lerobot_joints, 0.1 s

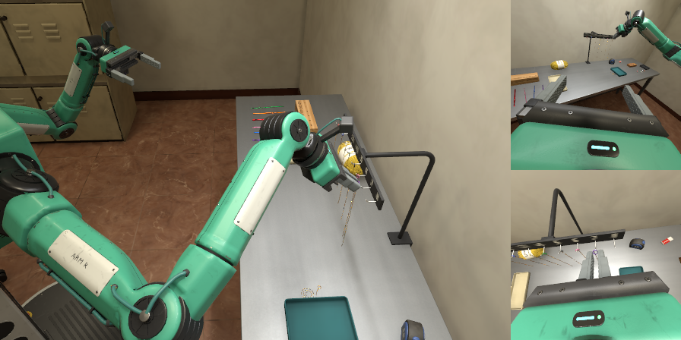R joints 58 87 -35 99 -125 82 48, 562 -705 337, 55 -49 -68, -66 -75 0, 9. L joints 47 20 -22 119 -98 68 -13, 542 8 355, 22 -96 -17, -97 -22 -1, 110. Torso joints 578. Camera 12 -923 865, 56 50 -66, 67 -74 0
{"right_j1.pos": 58.5, "right_j2.pos": 86.8, "right_j3.pos": -35.2, "right_j4.pos": 98.6, "right_j5.pos": -124.6, "right_j6.pos": 82.0, "right_j7.pos": 47.7, "right_grip.pos": 8, "left_j1.pos": 46.8, "left_j2.pos": 20.0, "left_j3.pos": -21.6, "left_j4.pos": 118.7, "left_j5.pos": -98.1, "left_j6.pos": 67.9, "left_j7.pos": -13.0, "left_grip.pos": 100, "t1.pos": 577.7}

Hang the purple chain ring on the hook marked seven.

{"right_j1.pos": 58.5, "right_j2.pos": 86.3, "right_j3.pos": -35.2, "right_j4.pos": 98.1, "right_j5.pos": -125.0, "right_j6.pos": 82.0, "right_j7.pos": 47.5, "right_grip.pos": 8, "left_j1.pos": 46.8, "left_j2.pos": 20.0, "left_j3.pos": -21.6, "left_j4.pos": 118.6, "left_j5.pos": -98.1, "left_j6.pos": 67.9, "left_j7.pos": -13.0, "left_grip.pos": 100, "t1.pos": 577.7}
